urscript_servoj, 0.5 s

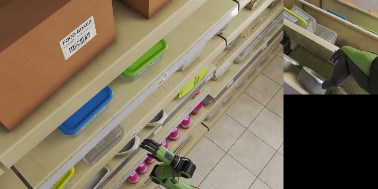R joints 99 23 116 -113 -3, 454 -337 107, 83 -35 -43, 40 -17 90, 74, tips 15 2 124, 21 91 126, 4 91 125, -12 92 122. Torso joints 126. Camera 411 221 1579, 6 -51 -86, -99 -10 -1
servoj([1.7279, 0.3975, 2.0178, -1.9648, -0.0590])
rq_move(59)
set_thumb([0.015, 0.002, 0.124])
set_index([0.021, 0.091, 0.126])
set_middle([0.004, 0.091, 0.125])
set_ring([-0.012, 0.092, 0.122])
set_torso([0.126])

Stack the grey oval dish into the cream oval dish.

servoj([1.7409, 0.3932, 2.0015, -1.9605, -0.0642])
set_ring([-0.013, 0.092, 0.122])
set_torso([0.087])
